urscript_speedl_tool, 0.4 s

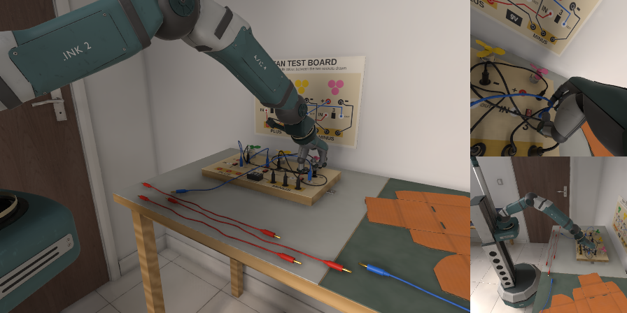R 208 308 777, -7 99 12, 88 0 48, 7, tips 18 31 106, 18 63 108, 6 43 74. Base. Camera 364, -1 31 95, 100 3 0

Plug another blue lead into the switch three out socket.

speedl(in_tool([0.000, 0.000, 0.000, 0.00, 0.00, 0.00]), a=5)
rq_move(253)
set_thumb([0.000, 0.010, 0.000])
set_index([0.003, -0.011, 0.000])
set_middle([0.000, 0.000, 0.000])
set_base([0.000, 0.000, 0.000])
